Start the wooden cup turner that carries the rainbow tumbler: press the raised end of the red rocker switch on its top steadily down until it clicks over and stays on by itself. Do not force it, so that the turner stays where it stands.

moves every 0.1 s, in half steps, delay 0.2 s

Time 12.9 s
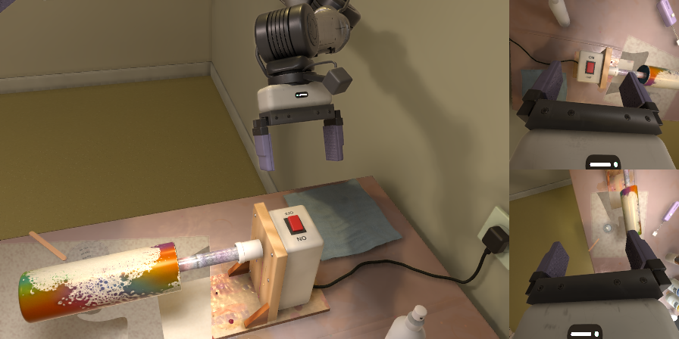C540 R420554382557582504522490403094e328559399 L523595364517581444404500471094e544578464

hold
hold
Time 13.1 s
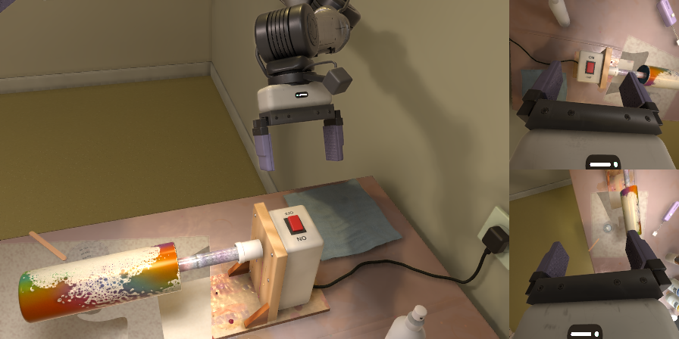C540 R420554382557582504522490403094e328559399 L523595364517581444404500471094e544578464

hold
hold
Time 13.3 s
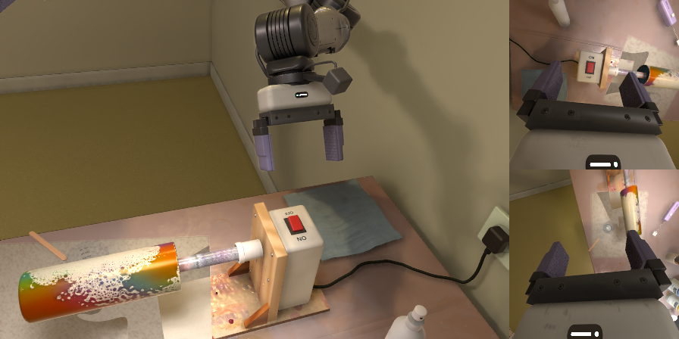C540 R420554382557582504522490403094e328559399 L523595364517581444404500471094e544578464

hold
hold
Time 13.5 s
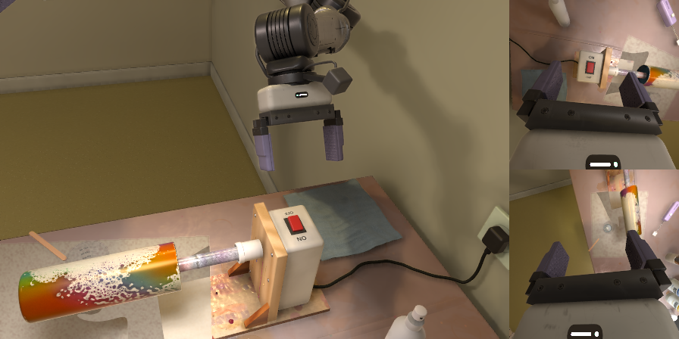C540 R420554382557582504522490403094e328559399 L523595364517581444404500471094e544578464

hold
hold
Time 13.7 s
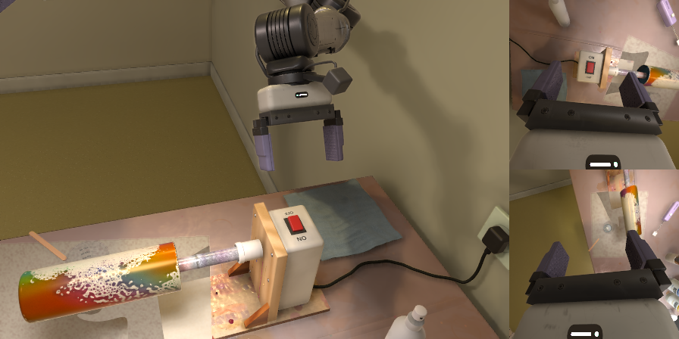C540 R420554382557582504522490403094e328559399 L523595364517581444404500471094e544578464

hold
hold
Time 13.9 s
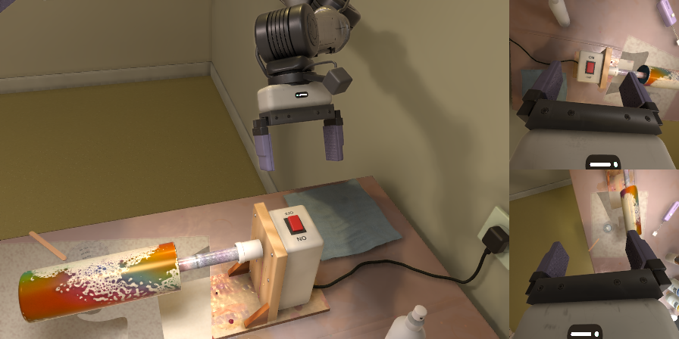C540 R420554382557582504522490403094e328559399 L523595364517581444404500471094e544578464

hold
hold
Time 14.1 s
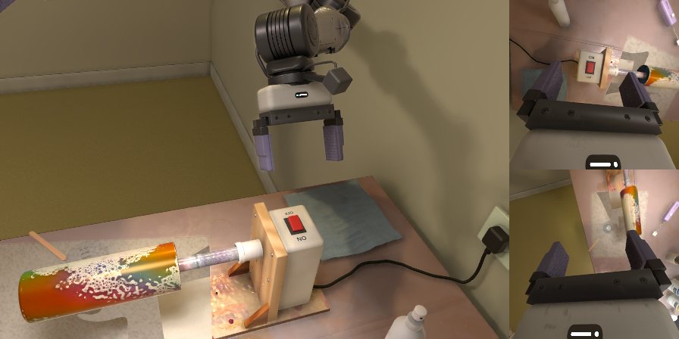C540 R420554382557582504522490403094e328559399 L523595364517581444404500471094e544578464

hold
hold
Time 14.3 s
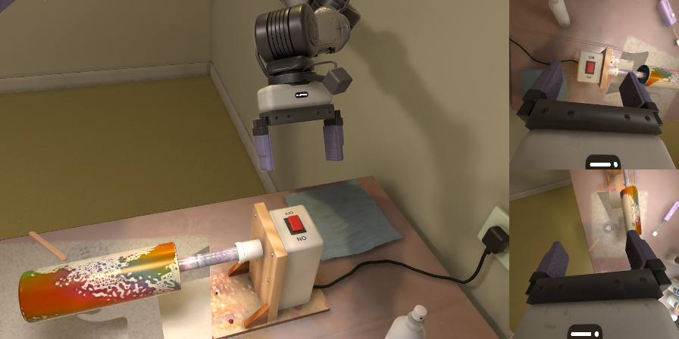C540 R420554382557582504522490403094e328559399 L523595364517581444404500471094e544578464

hold
hold
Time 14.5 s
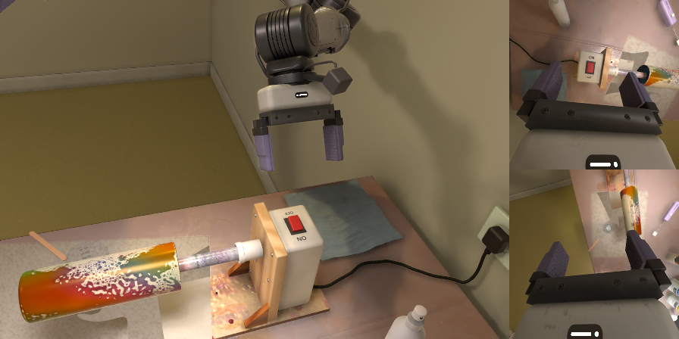C540 R420554382557582504522490403094e328559399 L523595364517581444404500471094e544578464

done
